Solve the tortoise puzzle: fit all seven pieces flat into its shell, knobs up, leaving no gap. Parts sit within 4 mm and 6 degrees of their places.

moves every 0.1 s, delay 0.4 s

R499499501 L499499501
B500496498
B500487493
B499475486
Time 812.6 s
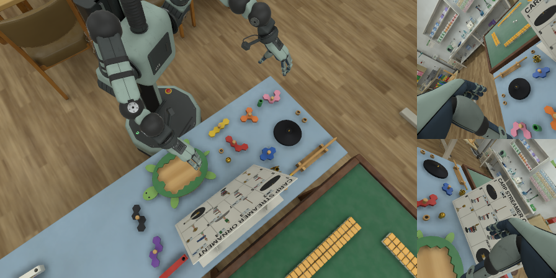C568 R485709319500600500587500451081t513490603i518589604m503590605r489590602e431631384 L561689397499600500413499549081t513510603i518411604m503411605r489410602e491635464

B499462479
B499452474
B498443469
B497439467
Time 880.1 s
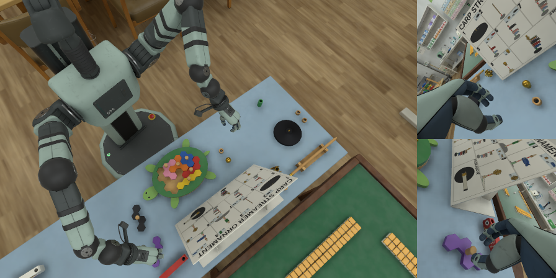C568 R453753241500600500599500483025t513520604i520558605m505558605r492534555e400667292 L523730357500600500416500554026t513480605i520441605m506441605r492467555e486647429

L498499500
R499498501
hold
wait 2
R501508500
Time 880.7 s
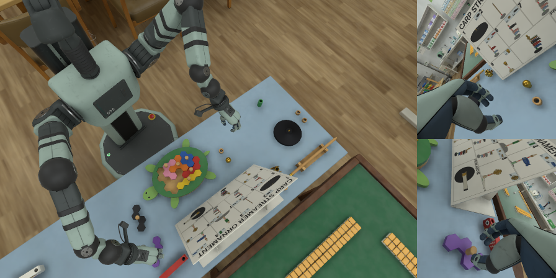C568 R453753241500600500598500483027t513520604i520559605m505559605r492534556e400667292 L523730357500600500416500554026t513480605i520441605m506441605r492467555e486647428

R502517499
R501520499
R500515500
R499508501
hold
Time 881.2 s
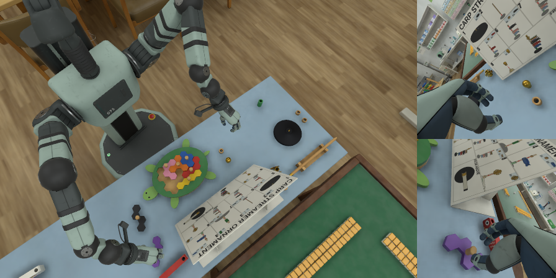C568 R453754241500600500598500483027t513520604i520559605m505559605r492534556e401668292 L523730357500600500416500554026t513480605i520441605m506441605r492467555e486647428

hold
hold
Rt500501500i500499500m500499500
Rt500504500i500496500m500495500
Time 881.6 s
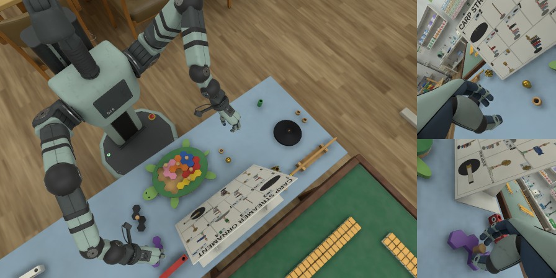C568 R453761241500600500598500483027t513520604i520559605m505559605r492534556e402672290 L523730356500600500416500554026t513480605i520441605m506441605r492467555e486647428

hold
Rt500504500i500496500m500495500
Rt500504500i500496500m500495500
Ri500496500m500495500
Rt500503500i500496500m500495500
Rt500504500i500495500m500495500
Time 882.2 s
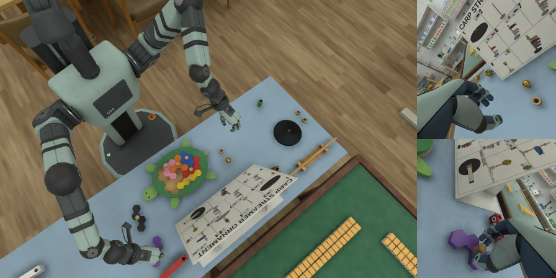C568 R453761241500600500598500483021t513522604i520556605m505555605r492534556e402672290 L523730357500600500416500554026t513480605i520441605m506441605r492467555e486647428

Ri500495500m500495500
Rt500499500i500495500m500500499
Rm500501499
Rt500505498i500499499m500497498r500500499
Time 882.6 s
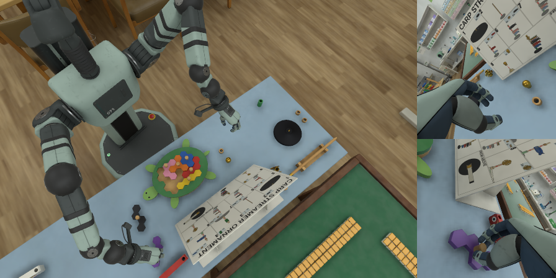C568 R453761241500600500598500483012t513526604i520551605m505550605r492534556e402672290 L523730357500600500416500554026t513480605i520441605m506441605r492467555e486647428

Rt501511498i499499499m500495499r500500497
Rt500508498i500500499m500496499
R499498500t500505499
R499490500i499498499r500500498
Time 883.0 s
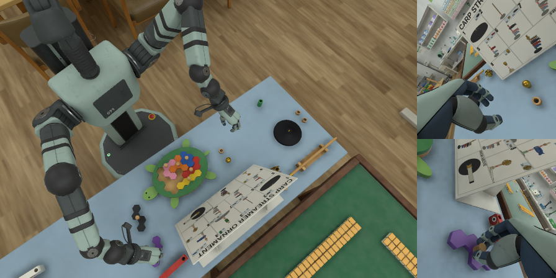C568 R453761241500600500598500483010t513525605i520547606m505548605r492534556e402672290 L523730357500600500416500554026t513480605i520441605m506441605r492467555e486647428

R499480502t500505498i499497499r500500498
R496469510500501500500r500500498
R491463519500502500500m500496498r500500498
R485470536500503500500t500506499
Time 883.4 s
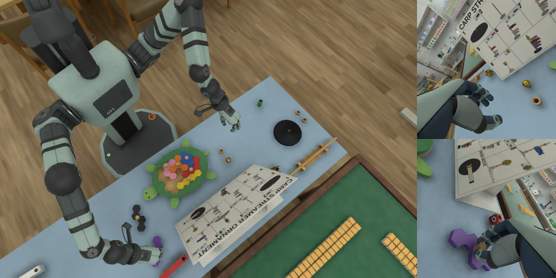C568 R453761241500600500598500483007t513528604i520548605m505547605r492534553e402672290 L523730357500600500416500554026t513480605i520441605m506441605r492467555e486647428

R482481551500504500500r500501498
R485492560500505500500
R490499563500507500500t500507498m499496498
R499503564500507500500t500508497i499497499m499495498r500501499
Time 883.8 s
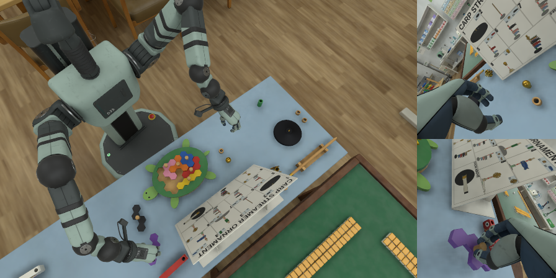C568 R452752243500600500598500482007t513528604i520548605m505547605r492534551e400662295 L523730356500600500416500554026t513480605i520441605m506441605r492467555e486647428

R509503562501507500500r500501498e509485544
R520503559501507500500e501487535
R528503555500507500500e497490526
R533502548500505500500e500495517
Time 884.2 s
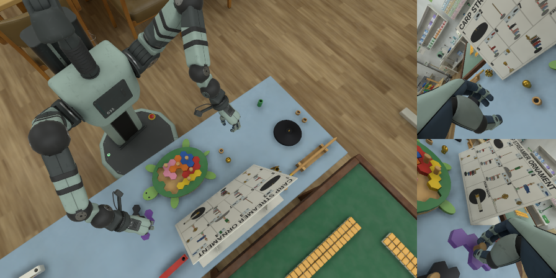C568 R446745268500600499596499474007t513528604i520548605m506547605r492535549e402647314 L523730357500600500416500554026t513480605i520441605m506441605r492467555e486647428

R535501540500504500500e504500509
R532501531e505503500
R527501523500501500500e506505494
R520500516e505506491
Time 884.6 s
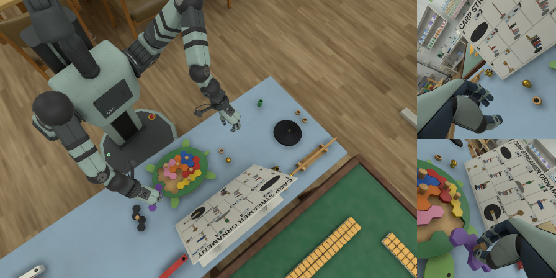C568 R453747293500600500593500464006t513528604i519548605m505546605r492536547e403642330 L523730357500600500416500554026t513480605i520441605m506441605r492467555e486647428

R514500510e503505491
R506500505e502504493 L498499500
hold
hold
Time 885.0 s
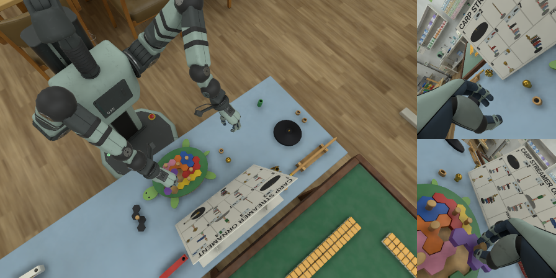C568 R467747307500600500592500460006t513528604i519548605m505546605r492536547e405642331 L523730357500600500416500554026t513480605i520441605m506441605r492467555e486647428

hold
hold
hold
hold
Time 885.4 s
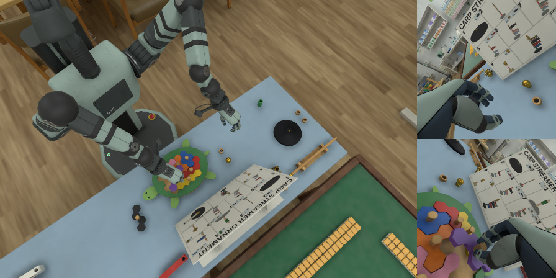C568 R471747309500600500592500460006t513528604i519548605m505546605r492536547e405643329 L523730357500600500416500554026t513480605i520441605m506441605r492467555e486647428

hold
R497501499498498497500
R496503499496496495500t499507498i500497499m500495497
R495503499496496494500
R495504499496496494500
R497508500
R498513500
R499513500
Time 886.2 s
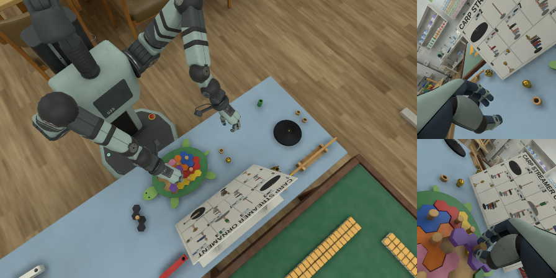C568 R470748309504600497593496463006t513528604i519548605m505546605r492536547e405643329 L523730357500600500416500554026t513480605i520441605m506441605r492467555e486647428

R499511500
R499505500
hold
hold
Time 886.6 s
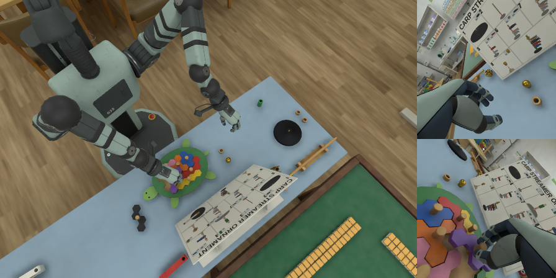C568 R470752309509599494594489466006t513528604i520548605m505546604r492536547e407645327 L523730357500600500416500554026t513480605i520441605m506441605r492467555e486647428

R499500500503501500500
R499500500505502501500
R499499499504501501500
R499499500
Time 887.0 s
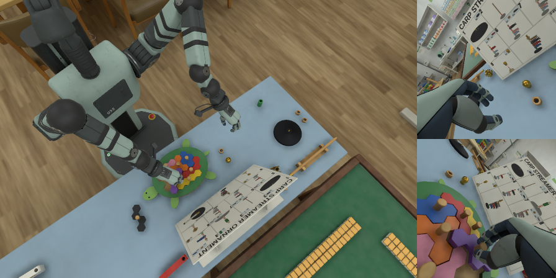C568 R470755309509599494594489466006t513528604i520548605m505546604r492536547e409647326 L523730357500600500416500554026t513480605i520441605m506441605r492467555e486647428

hold
hold
R499500500500501501500
hold
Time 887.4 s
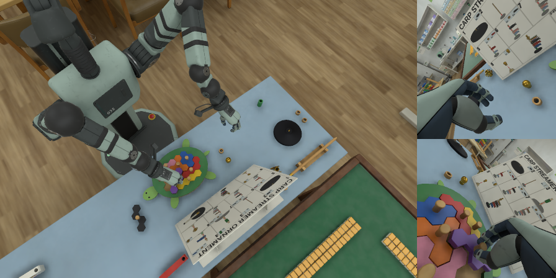C568 R470755309508600498593492464006t513528604i520548605m505546604r492536547e408647324 L523730357500600500416500554026t513480605i520441605m506441605r492467555e486647428

R500501501
R500502501
R499502500
R498501500
R499501500
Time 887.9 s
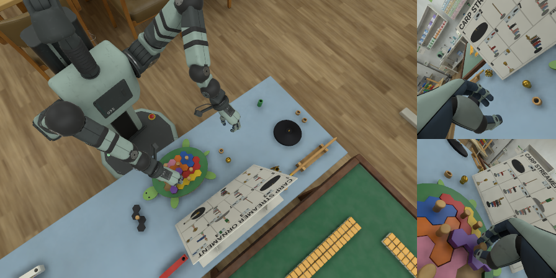C568 R470755309507600499593493464006t513528604i520548605m505546604r492536547e409647324 L523730357500600500416500554026t513480605i520441605m506441605r492467555e486647428

R499502501
R499503500
R499502500
R499501500
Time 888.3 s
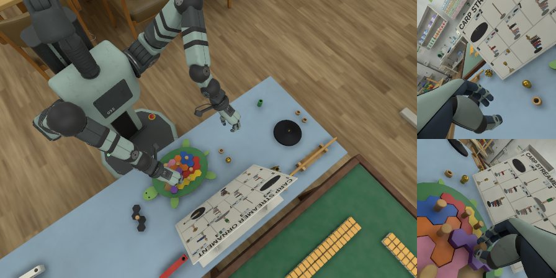C568 R470756309507600499593493464006t513528604i520548605m505546604r492536547e409648324 L523730357500600500416500554026t513480605i520441605m506441605r492467555e486647428

R500501500
R500503500
R499503500
R499502500
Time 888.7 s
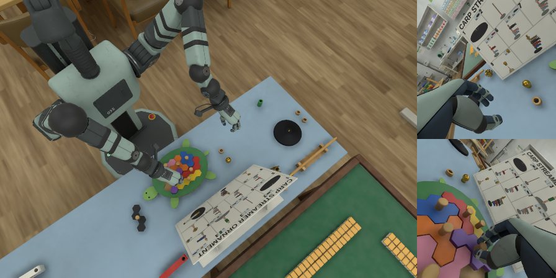C568 R470757309507600499593493464006t513528604i520548605m505546604r492536547e410649324 L523730357500600500416500554026t513480605i520441605m506441605r492467555e486647428

hold
hold
Rt500503500i500499500m500497499
Rt501500500i500501500m500499500
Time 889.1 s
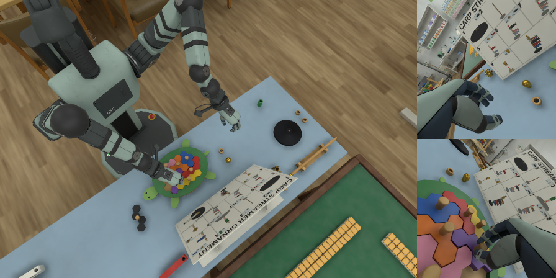C568 R470758309507600499593493464006t513528604i520547605m505546604r492536547e411650323 L523730357500600500416500554026t513480605i520441605m506441605r492467555e486647428

Rt500499500m500501500
Ri500501500
Rt500499500i500501500m500501500
Ri500502500m500502500
Rt500496500i500504500m500504500
Rm500505500
Rt500498500i500504500r500499502
Ri500503500m500504500r500499504
Rr500498505
Rr500499505
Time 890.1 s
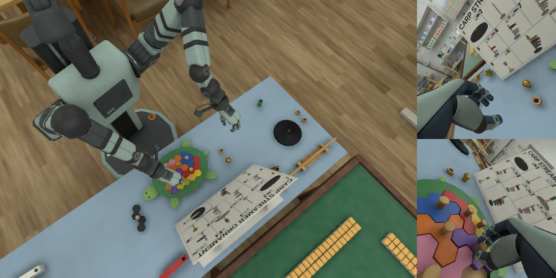C568 R470759309507600499593493464012t513526604i520550605m505549605r492536547e411650323 L523730357500600500416500554026t513480605i520441605m506441605r492467555e486647428

Rr500499504
Ri500501500r500500503
hold
R499495500t500496500i500504500m500504500r500500501
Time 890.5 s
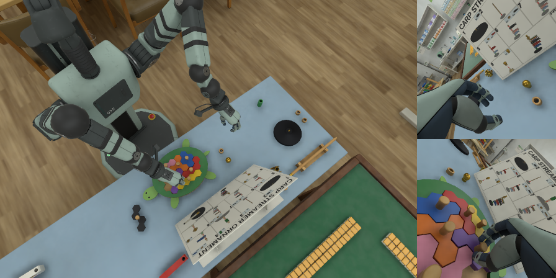C568 R470759309507600499593493464018t513523604i520554605m505554605r492535550e411650323 L523730357500600500416500554026t513480605i520441605m506441605r492467555e486647428

R499487500
R496478498500499500500
R492468494500496500500
R483469485500493501500
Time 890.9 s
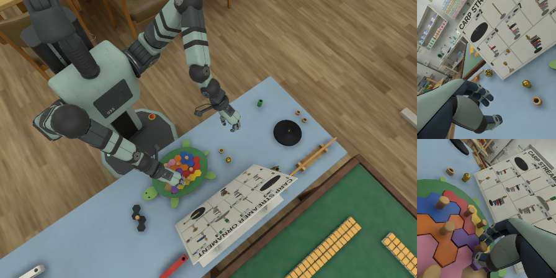C568 R470759309507600499593493464019t513523604i520555605m505555605r492534555e411650323 L523730357500600500416500554026t513480605i520441605m506441605r492467555e486647428

R470479472500488502500
R462490462501484502500
R458496458501482503500
R458499458500481503500
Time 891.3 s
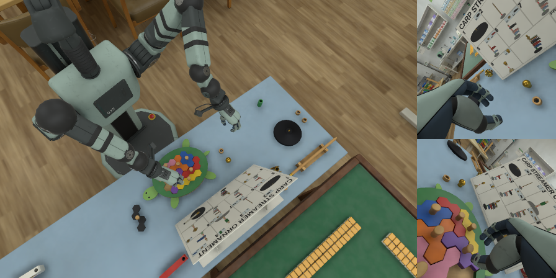C568 R468748307507600498594493467026t513520604i520559605m505559605r492534555e405644324 L523730357500600500416500554026t513480605i520441605m506441605r492467555e486647428

R459500460500480503500
R461500462500482502500
R465501466500486502500
R472507473499490502500
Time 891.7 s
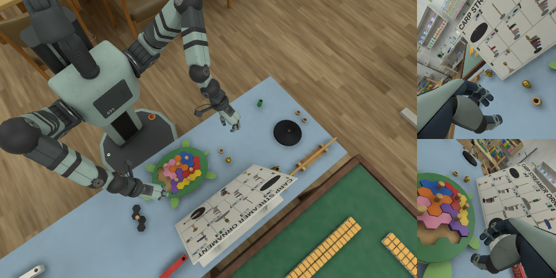C568 R452744291503600500599497489027t513520604i520559605m505559605r492534555e387642310 L523730356500600500416500554026t513480605i520441605m506441605r492467555e486647428

R482516483499494501500
R490520491500497501500
R496518497
R499511500
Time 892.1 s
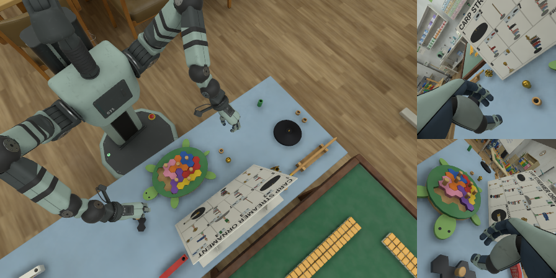C568 R437745276501600500599499513027t513520604i520559605m505559605r492534555e373646300 L523730356500600500416500554026t513480605i520441605m506441605r492467555e486647428

hold
hold
hold
hold
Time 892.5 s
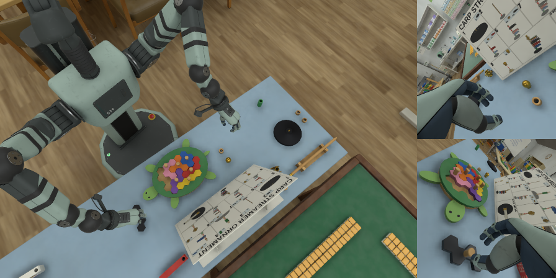C568 R433752272500600500598500517027t513520604i520559605m505559605r492534555e373651294 L523730356500600500416500554026t513480605i520441605m506441605r492467555e486647428

hold
hold
R501499501
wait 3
R498508500
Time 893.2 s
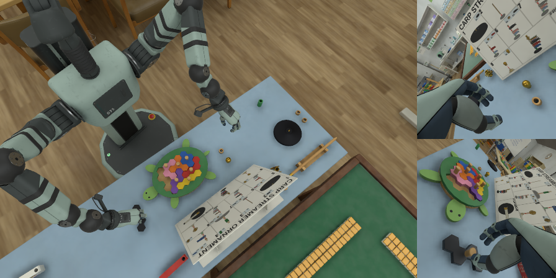C568 R433753272500600500599500517027t513520604i520559605m505559605r492534555e374652294 L523730356500600500416500554026t513480605i520441605m506441605r492467555e486647428

R497516499
R498519499
R499516500
R499509501
hold
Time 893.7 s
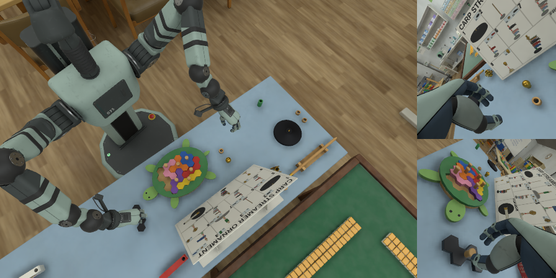C568 R434754272500600500599500517027t513520604i520559605m505559605r492534555e374652293 L523730357500600500416500554026t513480605i520441605m506441605r492467555e486647428

hold
Rt500501500i500499500
Rt500505500i500496500m500496500
hold
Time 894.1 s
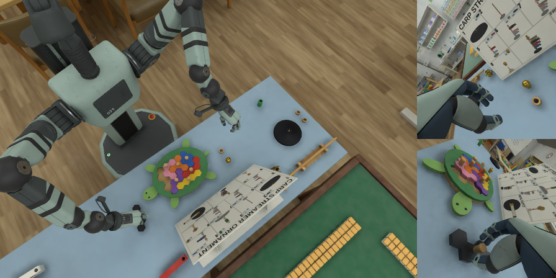C568 R433761272500600500599500517027t513520604i520559605m505559605r492534555e376657290 L523730356500600500416500554026t513480605i520441605m506441605r492467555e486647428

Ri500496500
Rt500504500i500496500m500496500
Ri500496500
Rt500503500i500496500m500496500
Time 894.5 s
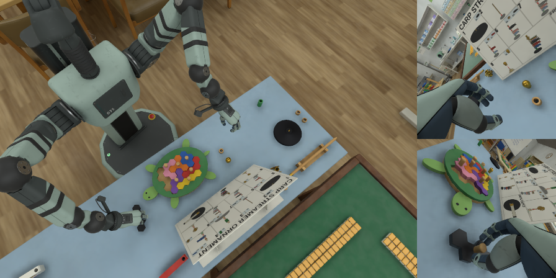C568 R433761272500600500599500517025t513521604i520558605m505558605r492534555e376657290 L523730356500600500416500554026t513480605i520441605m506441605r492467555e486647428

Rt500504500i500496500m500496500
Ri500496500m500496500
Rt500502500i500496500m500496500
Rt499499500i500495500m500501500
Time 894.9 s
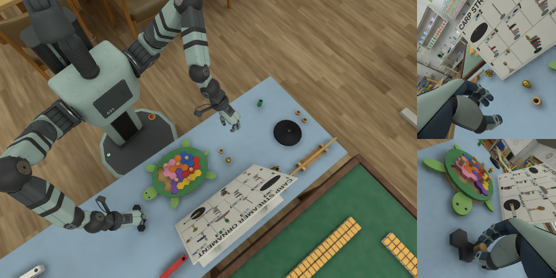C568 R433761272500600500599500517014t513526604i520552605m505553605r492534555e376657290 L523730356500600500416500554026t513480605i520441605m506441605r492467555e486647428

Rt500503499i499500500m500499500
Rt500508498i499499499m500498499r500500499
Rt501510498i499499499m500496499r500500497
R500498500t501505499i500499499m500498499
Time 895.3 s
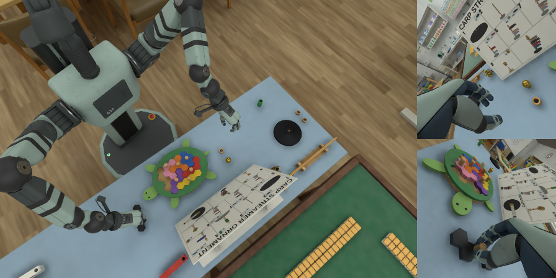C568 R433761272500600500599500517009t513527605i520548605m505550605r492534555e376657290 L523730356500600500416500554026t513480605i520441605m506441605r492467555e486647428

R500491500i500498499m500497499
R500482501t500504498r500500498
R502471506500499500500i499497499r500500498
R506465513500498500500t500506498m500496498
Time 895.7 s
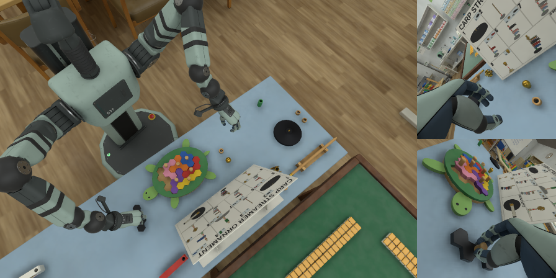C568 R433761272500600500599500517007t513530604i520548605m505550605r492534553e376657290 L523730356500600500416500554026t513480605i520441605m506441605r492467555e486647428

R515470528500497500500r500501498
R524481542500496500500
R528493549500496500500
R529500550500496500500r500501499
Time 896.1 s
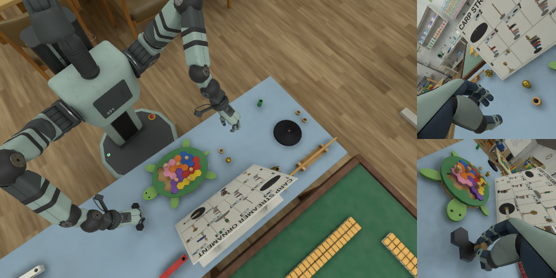C568 R434752273500600500598500518007t513529604i520548605m505550605r492534551e374652293 L523730356500600500416500554026t513480605i520441605m506441605r492467555e486647428

R526504547500496499500
R523504542500497499500
R519502534500498500500i500497499
R515502528t500507498
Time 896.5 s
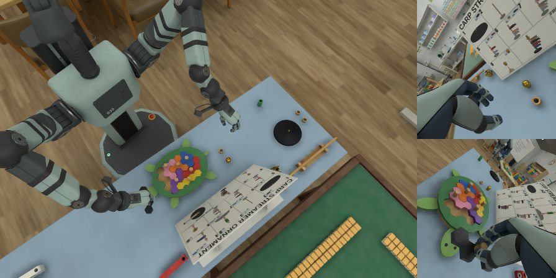C568 R444745290499600500597501523007t513530604i520548605m506549605r492535549e378645302 L523730357500600500416500554026t513480605i520441605m506441605r492467555e486647428

R511501521500499499500r500500499
R507501515m499496498
R503500507
hold
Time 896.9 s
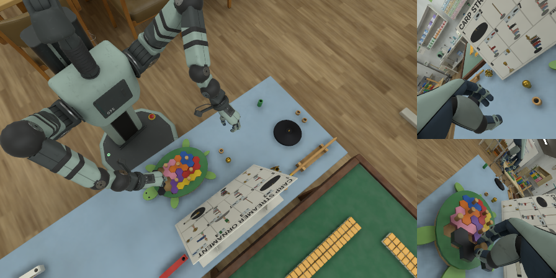C568 R453747306499600500596501527007t513530604i520548605m506549605r492536549e388644309 L523730357500600500416500554026t513480605i520441605m506441605r492467555e486647428

R499499500m500495498
Rr499501499
hold
hold
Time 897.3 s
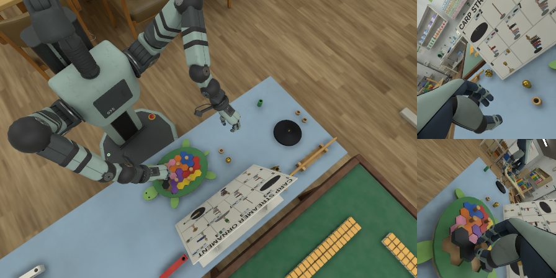C568 R456748312500600500596500528006t513530604i520547605m505549605r492536548e392643311 L523730357500600500416500554026t513480605i520441605m506441605r492467555e486647428

hold
hold
hold
R497502498499494497500
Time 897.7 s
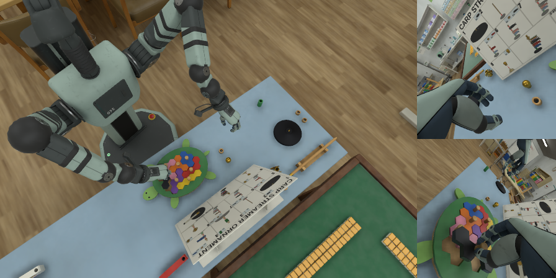C568 R456748312500600500596500528006t513530604i520547605m505549605r491536547e392643311 L523730357500600500416500554026t513480605i520441605m506441605r492467555e486647428

R495506497499488494500
R496511498500490495500
R498513499
R499512501
R500509501
R499506501
